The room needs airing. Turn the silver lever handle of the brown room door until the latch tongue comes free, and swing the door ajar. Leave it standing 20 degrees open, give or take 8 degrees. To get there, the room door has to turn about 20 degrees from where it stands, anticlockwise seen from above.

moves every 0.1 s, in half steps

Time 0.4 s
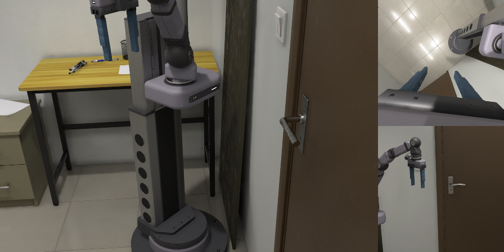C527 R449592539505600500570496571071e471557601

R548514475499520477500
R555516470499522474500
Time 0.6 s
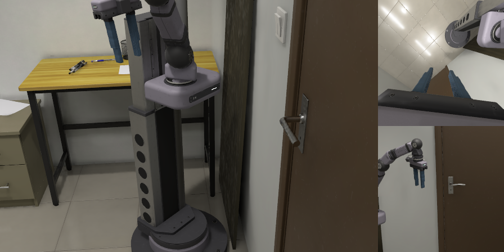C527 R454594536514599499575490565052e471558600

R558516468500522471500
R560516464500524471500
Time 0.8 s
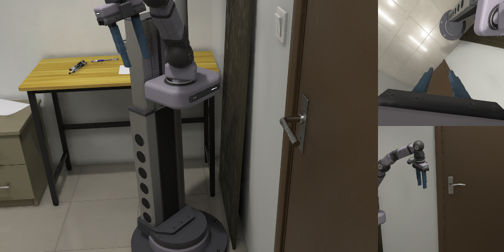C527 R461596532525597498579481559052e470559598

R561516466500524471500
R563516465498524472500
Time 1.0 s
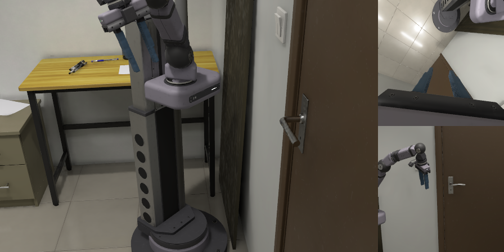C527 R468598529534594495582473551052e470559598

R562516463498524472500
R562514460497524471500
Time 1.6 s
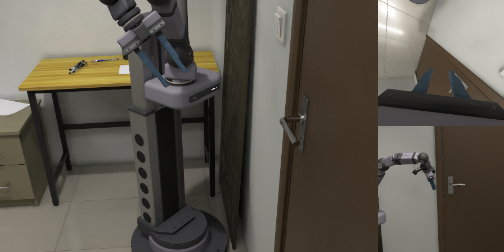C527 R489603515559579481580447529052e472558600

R565514456498524472500
R565514454498524472500
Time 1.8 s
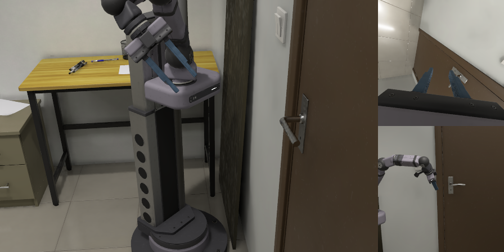C527 R496605510565572476576439522052e474557600

R567514453498524472500
R567516453498524472500
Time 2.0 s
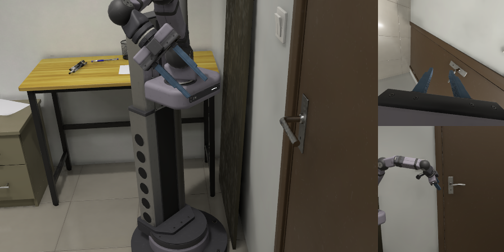C527 R503606505569565469571431515052e475557600

R569516451498524472500
R567516450498524472500
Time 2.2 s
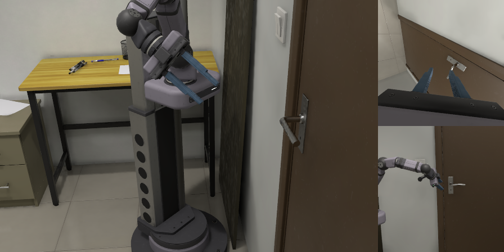C527 R511608500573557463565424509052e476557600

R568516447498524472500
R568516447498524472500
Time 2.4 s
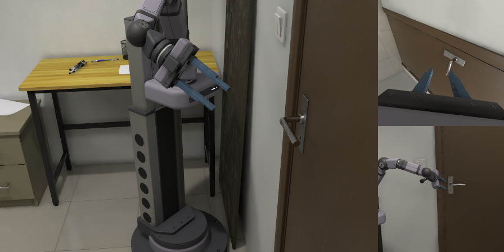C527 R518610494575550456557418504052e478557599

R568514447498524472500
R567514445498524472500
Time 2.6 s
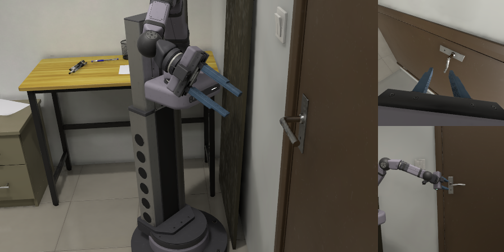C527 R526611488575542449548412499052e480558597

R567514443498524472500
R568514440498524472500
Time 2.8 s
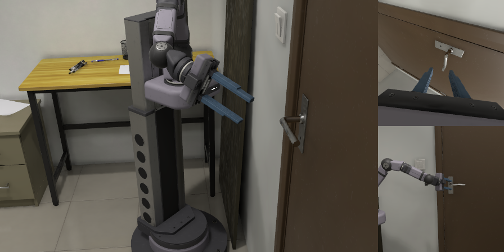C527 R531613483575536444541409496052e483560594

R568514440498524472500
R567514438498524472500
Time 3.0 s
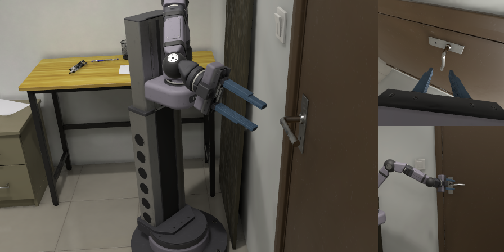C527 R538614477573528437531405493052e486562591

R566512436497524473500
R562510439496522476500
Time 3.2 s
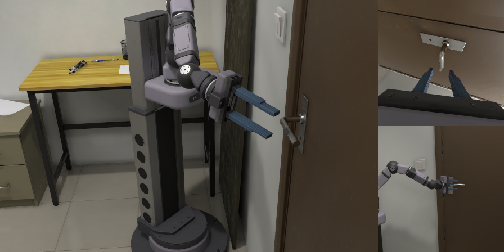C527 R545616470569521431520402491052e490566586

R554508444497518481500
R544506454498512487500
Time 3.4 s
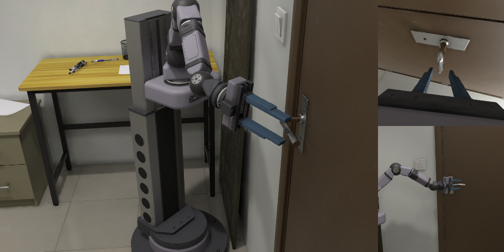C527 R553618462565514425511401490052e494570583

R536504461499506491500
R528502469
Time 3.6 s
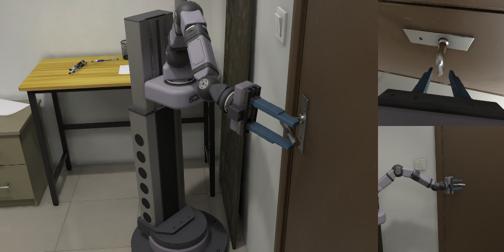C527 R556618458564513424508401490052e497573580

R517502479499502498500
R508498490
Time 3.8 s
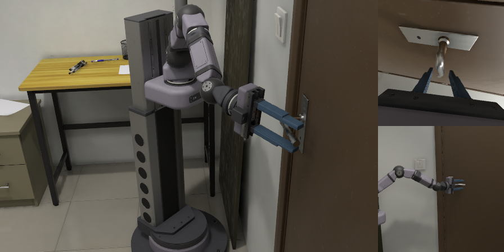C527 R558619456564512424508401490052e498576578

R503498498
hold
hold
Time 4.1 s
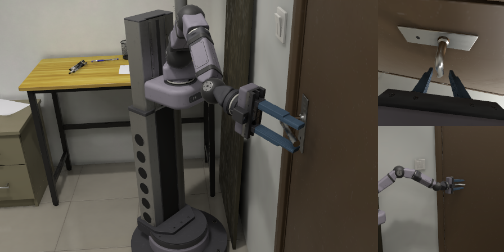C527 R558618456564512424507401490052e498576578

R500500500498500501460
R500500500498500501460
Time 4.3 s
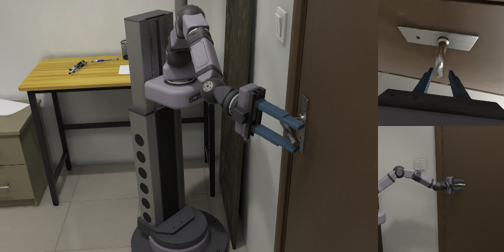C527 R558618456564512424508401491036e498576578

R500500500500500500464
hold
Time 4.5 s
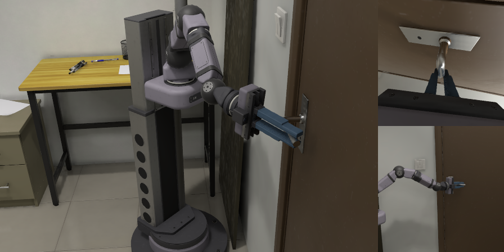C527 R558619456564513424508401490017e498576578

hold
R500500500503500501500
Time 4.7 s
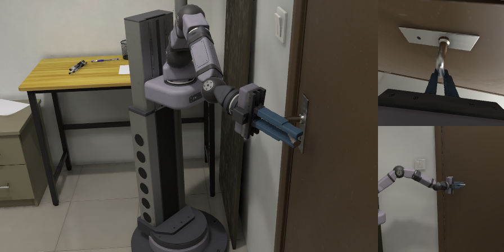C527 R558619456564514424508401489016e498576578

R501512502513500501500
R502522503522498500500
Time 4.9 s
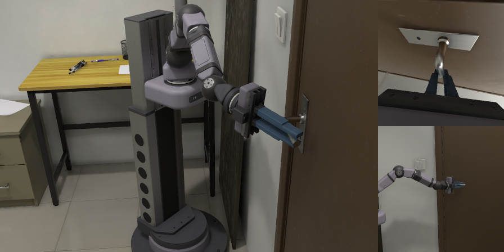C527 R558620456564517425509402485016e498576578

R502532506532498500500
R503534508534500501500
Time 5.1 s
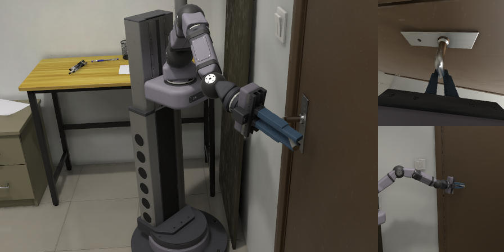C527 R558622457564526427509404474016e498575578

R502534511534500501500
R502532513534500501500
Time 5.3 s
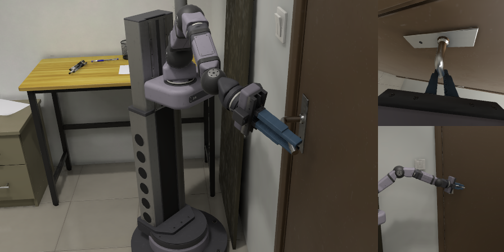C527 R558625457563535431509408462016e498576578

R503530515536498503500
R501530516534498504500
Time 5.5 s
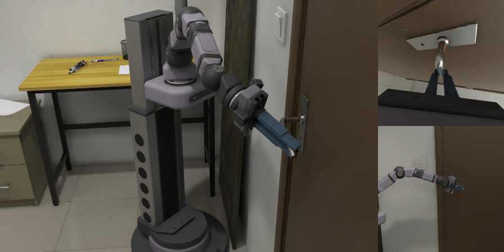C527 R558628458563541435509412453016e498577577

R502528518534498501500
R501526519533500502500
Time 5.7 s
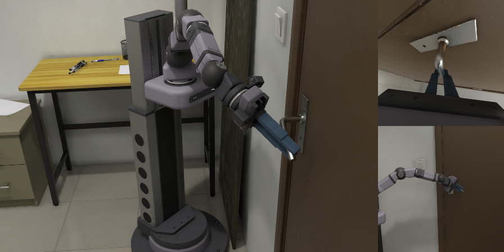C527 R557631460563551442510420441016e498580575

R502522518527500501500
R502514513517500500500
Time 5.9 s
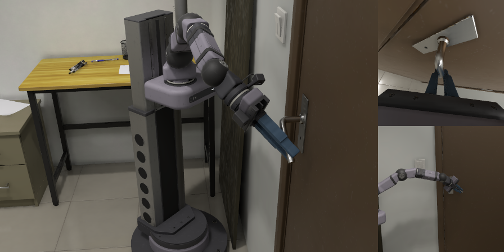C527 R557633461562557447510426433016e498582574

hold
R502504506503498501500
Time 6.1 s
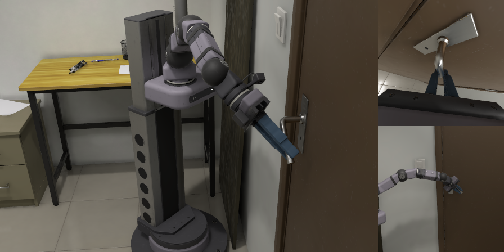C527 R557634461562559448510428431016e498583573

hold
hold
R496504505
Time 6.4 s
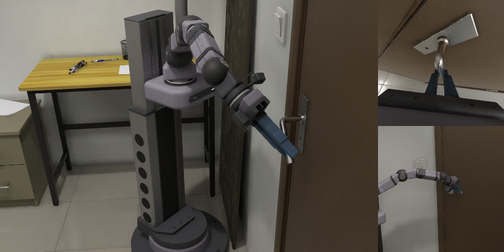C527 R557634462562559448510428431016e498583573

R488504503503496501500
R467504501501492502500
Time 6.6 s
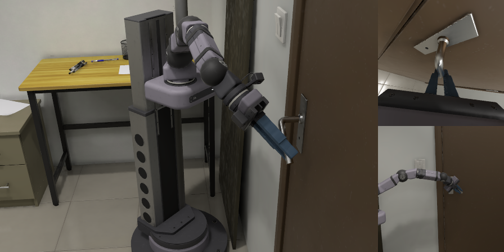C527 R556634461563559450512429431016e498583573

R445502496501490502500
R428498490494490502500
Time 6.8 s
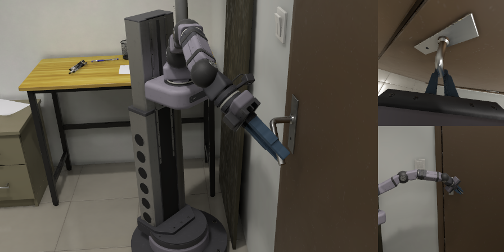C527 R550634461565559452515429432016e495585571

R423492482485492503500
R426488475476496504500
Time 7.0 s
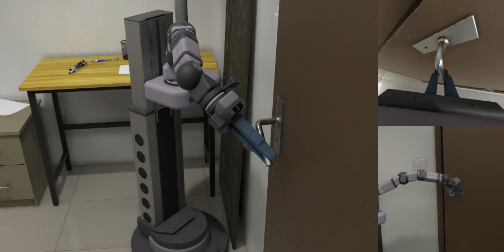C527 R542632458566556450517424437016e491586570

R428482472468496502500
R429480470467496501500
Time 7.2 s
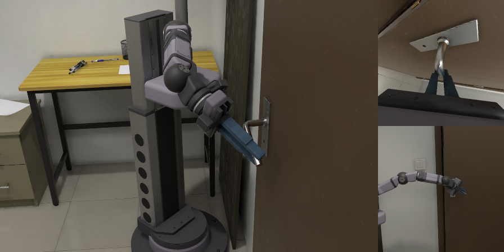C527 R535630455567550445518417447016e487586570

R430478468464498500500
R430476468462500497500
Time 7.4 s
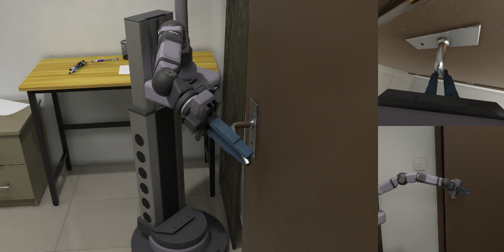C527 R527627451567542439518411458016e484586570

R432474467463500496500
R432474467463500496500
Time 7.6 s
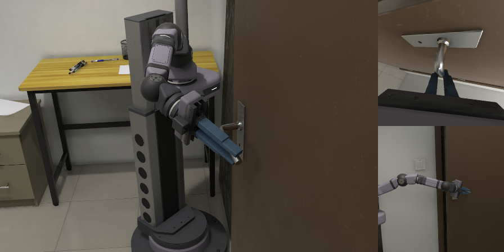C527 R521624448569533435517406470016e480587569

R430474465464502493500
R432476467466502492500
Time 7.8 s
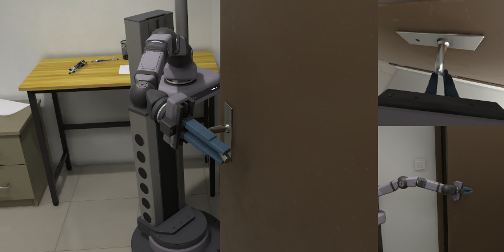C527 R514621444569523432514403482016e476591568

R437480468471502493500
R452488475479502495500
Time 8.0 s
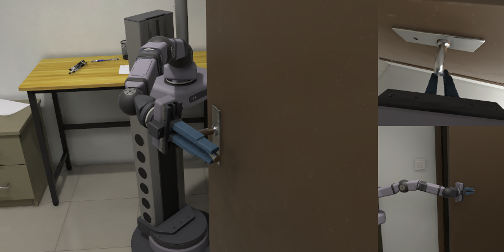C527 R508619441570515430512401490016e473597566

R467496484488504496500
R484498491
